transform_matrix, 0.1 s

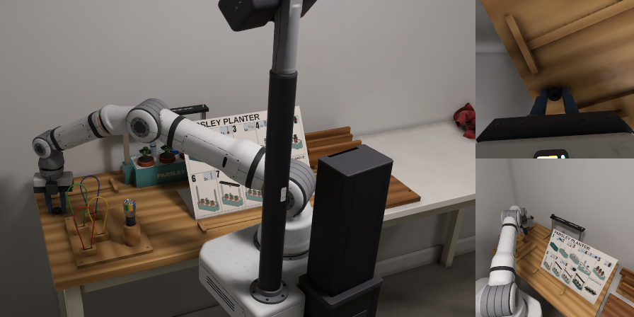R 664 416 15, 0 1 -100, -43 -90 -1, 29. Base. Camera -875 784 984, 74 -50 -46, -55 -84 3
matrix: 0.905 -0.426 0.004 0.664 -0.426 -0.905 0.006 0.416 0.001 -0.007 -1.000 0.015; gripper: 0.029
base: 0.000 0.000 0.000

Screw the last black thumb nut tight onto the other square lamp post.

matrix: 0.905 -0.426 0.004 0.664 -0.426 -0.905 0.006 0.416 0.002 -0.007 -1.000 0.015; gripper: 0.000
base: 0.000 0.000 -0.001
